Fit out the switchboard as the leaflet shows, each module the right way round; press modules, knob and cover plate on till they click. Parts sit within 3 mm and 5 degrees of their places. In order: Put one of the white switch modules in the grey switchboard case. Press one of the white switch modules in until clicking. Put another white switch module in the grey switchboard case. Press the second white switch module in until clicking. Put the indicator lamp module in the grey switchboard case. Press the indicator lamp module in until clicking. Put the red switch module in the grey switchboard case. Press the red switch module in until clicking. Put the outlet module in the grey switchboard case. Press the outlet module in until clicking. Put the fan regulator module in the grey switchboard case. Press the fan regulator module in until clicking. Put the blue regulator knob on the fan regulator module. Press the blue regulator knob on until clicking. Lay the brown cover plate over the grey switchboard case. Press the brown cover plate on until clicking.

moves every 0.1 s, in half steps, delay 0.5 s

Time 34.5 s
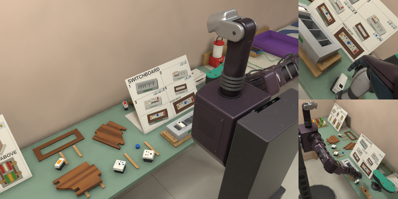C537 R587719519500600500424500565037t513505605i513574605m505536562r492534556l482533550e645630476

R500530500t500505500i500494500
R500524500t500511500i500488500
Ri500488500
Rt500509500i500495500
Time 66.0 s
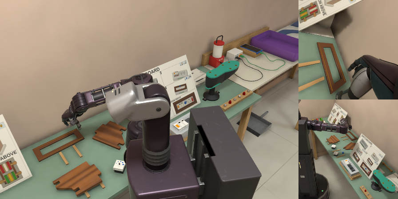C537 R404700466507599515408500538038t513505604i513573605m505537562r492534556l483533550e488646466

R572524598519548475500
R572524600517548475500
R572524600512546476500
R566522589509534481500
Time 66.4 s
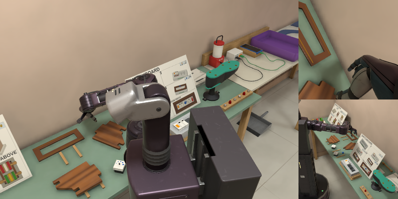C537 R422706490528592527430501571038t513505604i513573605m505537562r492534556l483533550e492646466

R561518580506520487500
R551516566503510492500
R545514557503506496500
R536514547
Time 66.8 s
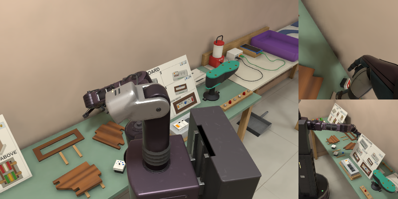C537 R438711511552582523459501591038t513505604i513573605m505537562r492534556l483533550e486643466

R530512538
R523510528500500500500
R517508521
R512506514
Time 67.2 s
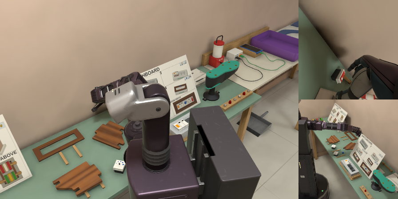C537 R450715527562577517472500596038t513505604i513573605m505537562r492534556l483533550e480644466

R507504507
hold
hold
hold
